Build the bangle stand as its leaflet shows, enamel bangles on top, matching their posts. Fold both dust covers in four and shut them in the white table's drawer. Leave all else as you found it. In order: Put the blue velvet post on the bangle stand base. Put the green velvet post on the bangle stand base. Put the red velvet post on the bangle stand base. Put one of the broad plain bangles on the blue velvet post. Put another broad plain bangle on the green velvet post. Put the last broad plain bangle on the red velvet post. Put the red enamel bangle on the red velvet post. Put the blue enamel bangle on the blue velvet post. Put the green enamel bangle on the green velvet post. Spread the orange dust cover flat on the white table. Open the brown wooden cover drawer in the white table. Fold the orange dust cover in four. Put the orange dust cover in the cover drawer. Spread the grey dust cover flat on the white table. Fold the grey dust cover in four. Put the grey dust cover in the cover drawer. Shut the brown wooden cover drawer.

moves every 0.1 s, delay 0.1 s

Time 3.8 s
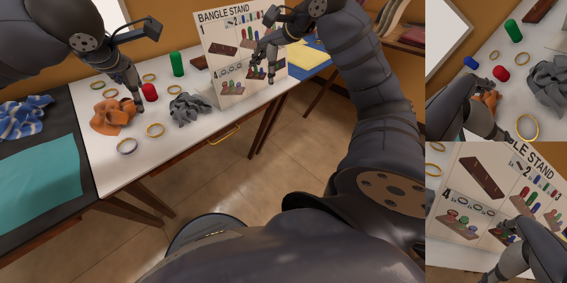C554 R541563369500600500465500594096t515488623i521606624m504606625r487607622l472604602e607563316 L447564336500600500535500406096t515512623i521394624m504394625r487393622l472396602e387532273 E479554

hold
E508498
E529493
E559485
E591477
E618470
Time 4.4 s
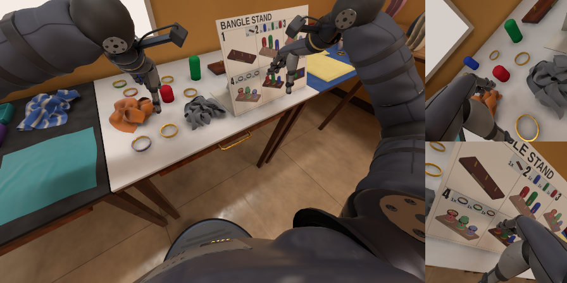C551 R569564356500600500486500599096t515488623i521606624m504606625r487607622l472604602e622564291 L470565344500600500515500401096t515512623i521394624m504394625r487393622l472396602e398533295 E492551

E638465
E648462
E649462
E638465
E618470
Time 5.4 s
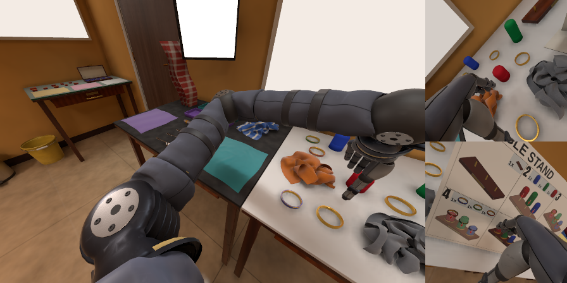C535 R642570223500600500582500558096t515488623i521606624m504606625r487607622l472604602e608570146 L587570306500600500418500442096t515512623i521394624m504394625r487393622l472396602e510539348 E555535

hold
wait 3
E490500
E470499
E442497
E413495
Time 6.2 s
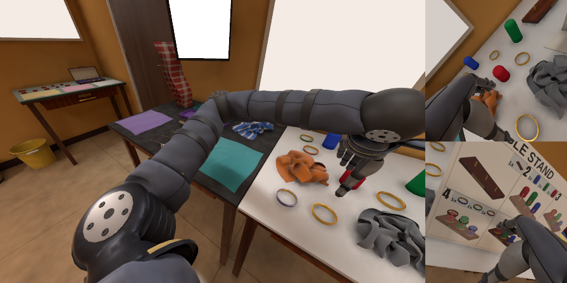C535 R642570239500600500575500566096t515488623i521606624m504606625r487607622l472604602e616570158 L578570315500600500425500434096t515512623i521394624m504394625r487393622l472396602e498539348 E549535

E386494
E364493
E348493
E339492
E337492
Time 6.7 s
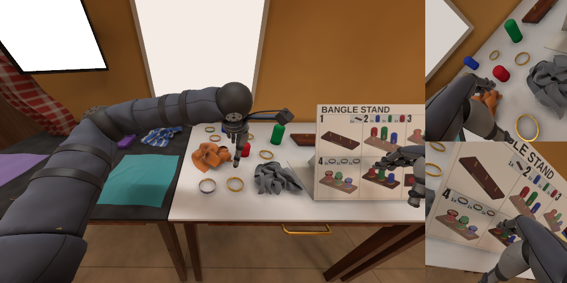C532 R598571332500600500511500599096t515488623i521606624m504606625r487607622l472604602e633571255 L500571345500600500489500401096t515512623i521394624m504394625r487393622l472396602e418540316 E506533

E343492
E357493
E377494
E402495
E432496
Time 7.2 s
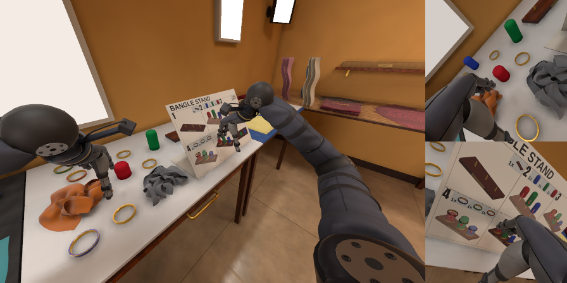C530 R494572371500600500436500577096t515488623i521606624m504606625r487607622l472604602e573571343 L416572309500600500564500423096t515512623i521394624m504394625r487393622l472396602e380541230 E460530

hold
hold
hold
hold
hold
hold
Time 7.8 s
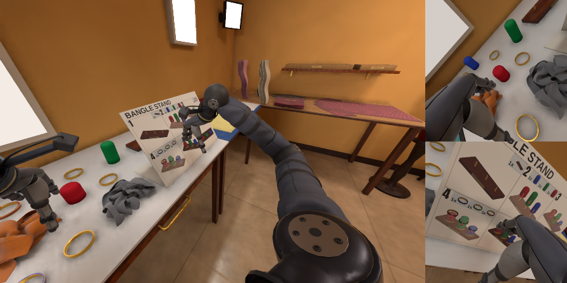C530 R481572370500600500430500571096t515488623i521606624m504606625r487607622l472604602e563572349 L409572302500600500571500429096t515512623i521394624m504394625r487393622l472396602e380541219 E455530

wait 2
R500497500 L500497500
R500494500e500494500 L500494500e500494500
R500490500e501489500 L500490500e500489500
R500486499e501486500 L500487499e500486500
R500483499e500484500 L500483499e500484500
R500480500e499481500 L500480500e500481500
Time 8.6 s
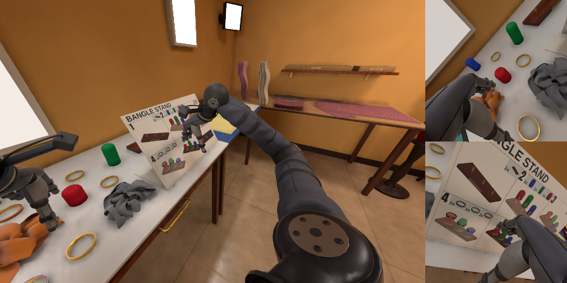C530 R481571370500600500430500571096t515488623i521606624m504606625r487607622l472604602e563570349 L409572302500600500571500429096t515512623i521394624m504394625r487393622l472396602e380539219 E455530

R500477500e499479501 L500478500e500479500
R500476500e498479501 L500476500e501478500
R500480500e499482500 L500479500e500481500
R500481500e500481500 L500481500e500481500
R500481500e500481500 L500481500e500481500
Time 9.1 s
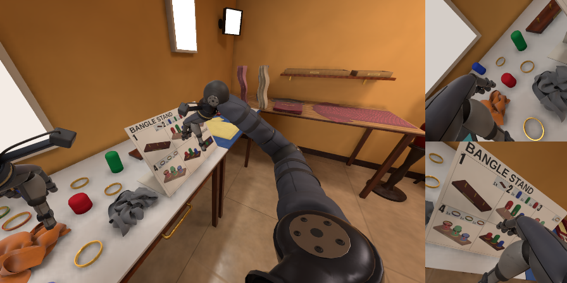C530 R481570370500600500429500571096t515488623i521606624m504606625r487607622l472604602e562571349 L409570302500600500571500429096t515512623i521394624m504394625r487393622l472396602e381540219 E455530

R501480500e500481500 L500480500e500481500
R500482500e501481500 L500482500e500482500
R500483500e500482500 L500483500e500483500
R500483500e500483500 L500482499e500483500
R500482499e500483500 L500482499e500482500
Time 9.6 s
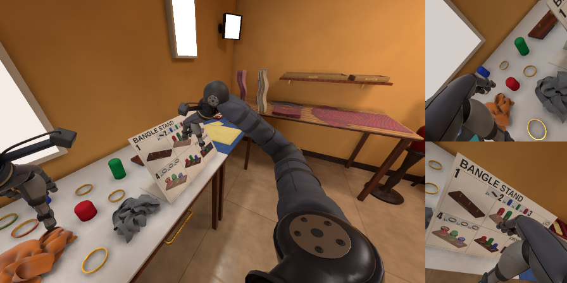C530 R481570370500600500430500571096t515488623i521606624m504606625r487607622l472604602e562570349 L409570302500600500571500429096t515512623i521394624m504394625r487393622l472396602e381539219 E455530

R500481499e500482500 L500482500e500482500
R500483500e501482500 L500483500e500483500
R500485500e501484499 L500485500e500484500
R500482500e499483500 L500482500e500482500
R500482500e500482500 L500482500e500482500
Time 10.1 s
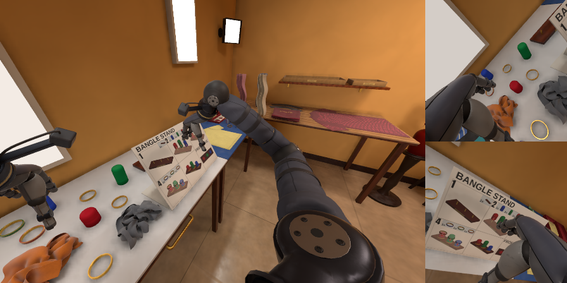C530 R481570370500600500430500571096t515488623i521606624m504606625r487607622l472604602e562571349 L409570302500600500571500429096t515512623i521394624m504394625r487393622l472396602e381540219 E455530

R500482500e500482500 L500482500e500482500
R500481500e500482500 L500481500e500482500
R500482500e501482500 L500482500e500482500
R500483499e500483500 L500483499e500483500
R500482499e500483500 L500482499e500483500
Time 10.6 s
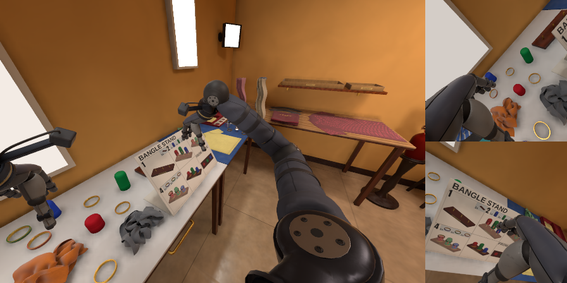C530 R481570370500600500430500571096t515488623i521606624m504606625r487607622l472604602e562570349 L409570302500600500571500429096t515512623i521394624m504394625r487393622l472396602e381539219 E455530

R500483500e501483500 L500483500e500483500
R500483500e500483500 L500483500e500483500
R500482500e500483500 L500482500e500482500
R500482500e500482500 L500482500e500482500
R500483500e500483500 L500483500e500483500
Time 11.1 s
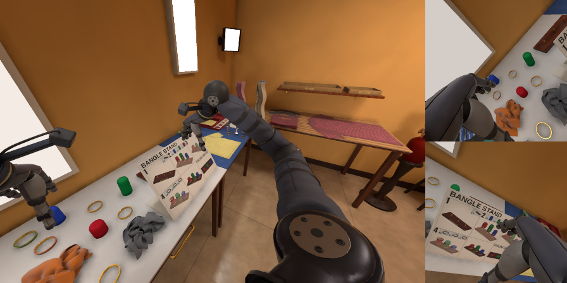C530 R481570370500600500430500571096t515488623i521606624m504606625r487607622l472604602e562570349 L409570302500600500571500429096t515512623i521394624m504394625r487393622l472396602e381539219 E455530

R500483500e500483500 L500483500e500483500
R500483500e500483500 L500483500e500483500
R500483500e501483500 L500484499e500483500
R500482499e500483500 L501483499e500483500
R500482499e500483500 L500482500e500483500
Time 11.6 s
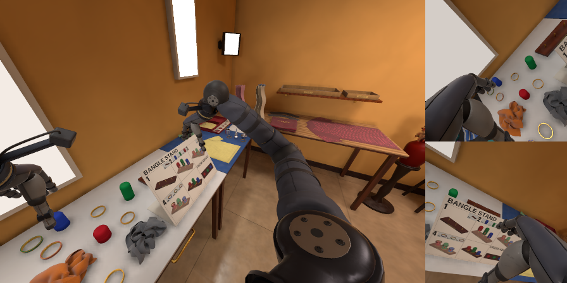C530 R481570370500600500430500571096t515488623i521606624m504606625r487607622l472604602e562570349 L409570302500600500571500429096t515512623i521394624m504394625r487393622l472396602e381539219 E455530

R500484500e501484499 L500484500e500484500
R500484500e501483499 L500483500e500483500
R500482500e500482500 L500482500e500482500
R500481500e500482500 L500481500e500482500
R500482499e500482500 L500482499e500482500
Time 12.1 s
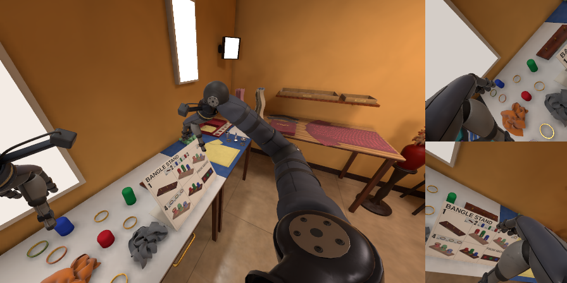C530 R481570370500600500430500571096t515488623i521606624m504606625r487607622l472604602e562570349 L409570302500600500571500429096t515512623i521394624m504394625r487393622l472396602e381539219 E455530

R500483499e501482499 L500483499e500482500
R500485500e503482499 L500486500e499483500
R500489500e503485499 L500489500e499486500
R500493500e502492499 L500493500e500491500
L500497500
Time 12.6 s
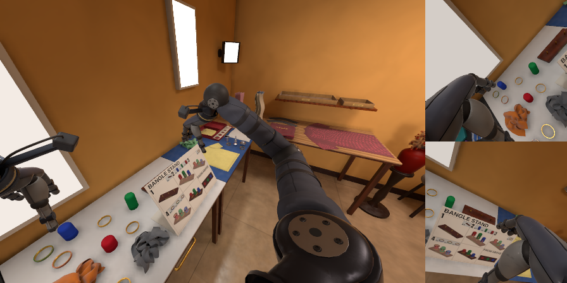C530 R481572370500600500430500571096t515488623i521606624m504606625r487607622l472604602e563572349 L409572302500600500571500429096t515512623i521394624m504394625r487393622l472396602e380541219 E455530

hold
R500499500
hold
hold
E504503
E523515
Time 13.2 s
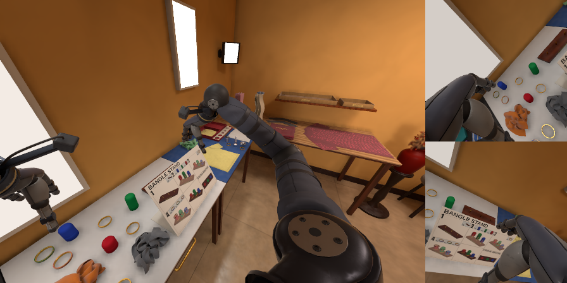C530 R481572370500600500430500571096t515488623i521606624m504606625r487607622l472604602e563572349 L409572302500600500571500429096t515512623i521394624m504394625r487393622l472396602e380541219 E455530

E555534
E585552
E602562
E599560
E575546
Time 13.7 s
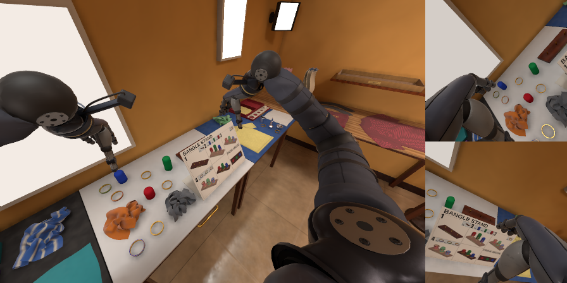C543 R533567369500600500460500592096t515488623i521606624m504606625r487607622l472604602e602567319 L442568331500600500540500408096t515512623i521394624m504394625r487393622l472396602e385536265 E476543

hold
hold
hold
hold
hold
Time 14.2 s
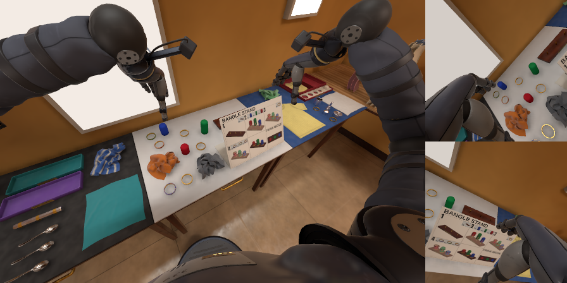C550 R561565360500600500479500598096t515488623i521606624m504606625r487607622l472604602e618565298 L463565342500600500521500402096t515512623i521394624m504394625r487393622l472396602e394534289 E488550

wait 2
B500500498
B500500492
B500500483
B500500473
R502500499 L502499500 B500500464
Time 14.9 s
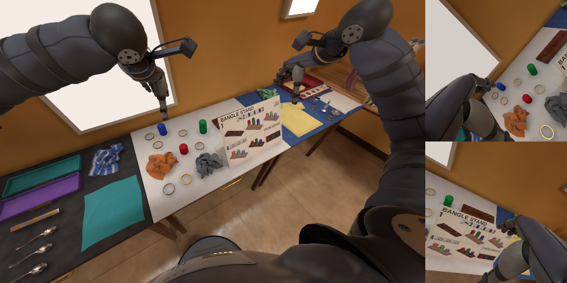C550 R561565360500600500479500598096t515488623i521606624m504606625r487607622l472604602e619565297 L463565342500600500521500402096t515512623i521394624m504394625r487393622l472396602e396534290 E488550

B500500455
R502500500 B500500447
L501500500 B500500441
B500500436
R501500499 B500500430
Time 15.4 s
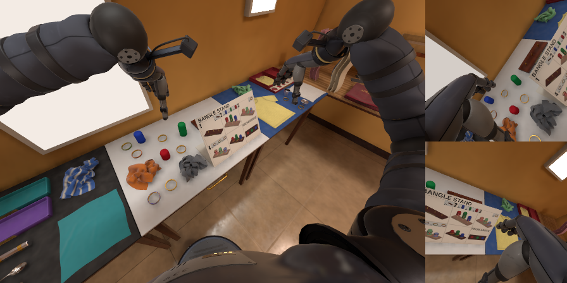C550 R561565360500600500479500598096t515488623i521606624m504606625r487607622l472604602e620564295 L463565342500600500521500402096t515512623i521394624m504394625r487393622l472396602e397534291 E488550

B500500426
R501499499 L501499499 B500500423
B500500422
B500500421
B500500422
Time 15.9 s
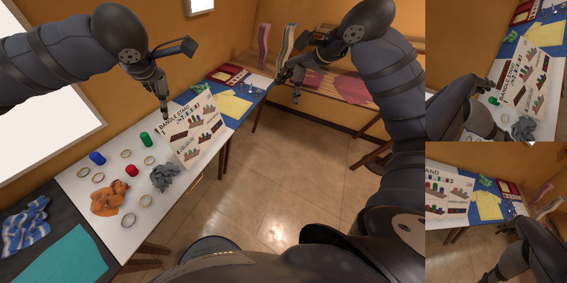C550 R561565360500600500479500598096t515488623i521606624m504606625r487607622l472604602e621564294 L464565342500600500521500402096t515512623i521394624m504394625r487393622l472396602e397534292 E488550

B500500423
B500500426
B500500430
B500500436
B500500442
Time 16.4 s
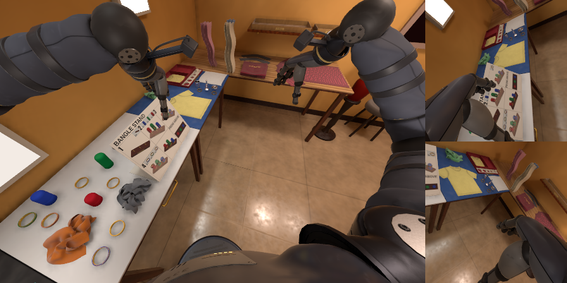C550 R561565360500600500479500598096t515488623i521606624m504606625r487607622l472604602e618564298 L464565342500600500521500402096t515512623i521394624m504394625r487393622l472396602e394534289 E488550

B500500449
R498500500 B500500456
B500500465
B500500474
L498500499 B500500483
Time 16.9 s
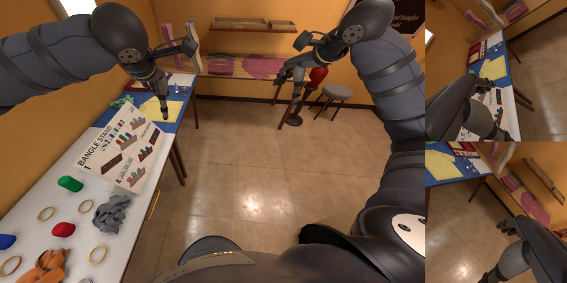C550 R561565360500600500479500598096t515488623i521606624m504606625r487607622l472604602e618564298 L464565342500600500521500402096t515512623i521394624m504394625r487393622l472396602e394534289 E488550

R497499500 L497500499 B500500492
B505500499
B515500501
B527500501
B537500500
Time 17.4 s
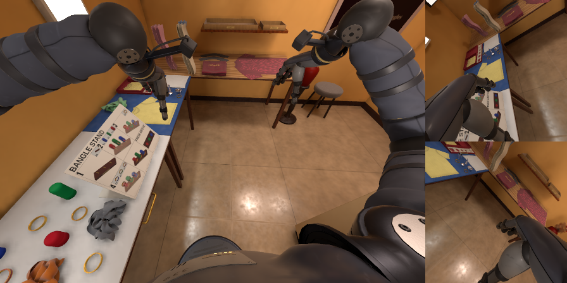C550 R560564361500600501479499598096t515488623i521606624m504606625r487607622l472604602e618565300 L463564342500600500521500402096t515512623i521394624m504394625r487393622l472396602e394534290 E488550

B547500500
B555500500
B559500500
B561500500
L500500500 B562500500
